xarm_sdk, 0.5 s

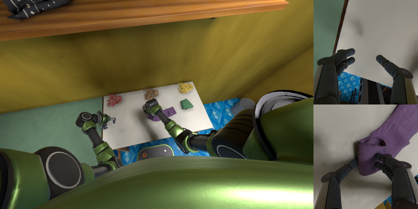R 461 -27 24, -13 -16 -98, -63 -75 21, 40, tips 0 -29 146, 12 28 146, -12 28 147. L 407 320 106, -1 0 -100, 36 -93 0, 50, tips 0 34 145, 12 -33 146, -12 -33 146. Base. Head -11 63. Camera 94 -11 945, 45 -9 -89, -19 -98 0
right.set_servo_cartesian([460.7, -26.5, 23.5, 168.1, -0.2, -39.7])
right.set_gripper_position(269)
right.move_thumb(0.0, -28.7, 145.5)
right.move_index(11.5, 28.3, 146.3)
right.move_middle(-11.5, 28.4, 146.6)
left.set_servo_cartesian([407.4, 319.6, 105.7, 179.9, 0.3, 20.8])
left.set_gripper_position(334)
left.move_thumb(0.0, 33.7, 145.4)
left.move_index(11.5, -33.0, 146.2)
left.move_middle(-11.5, -32.9, 146.4)
base.move(0.0, 0.0, 0.0)
head.move(-11.0, 62.9)

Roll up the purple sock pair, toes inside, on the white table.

right.set_servo_cartesian([456.8, -30.1, 23.2, 167.0, 0.1, -39.7])
right.set_gripper_position(193)
right.move_thumb(0.0, -23.0, 145.5)
right.move_index(11.5, 21.1, 147.0)
right.move_middle(-11.5, 23.1, 146.6)
left.set_servo_cartesian([407.6, 319.6, 105.8, 179.9, 0.4, 20.8])
left.set_gripper_position(340)
left.move_thumb(0.0, 34.1, 145.4)
left.move_index(11.5, -33.3, 146.2)
left.move_middle(-11.5, -33.1, 146.4)
head.move(-11.1, 62.9)
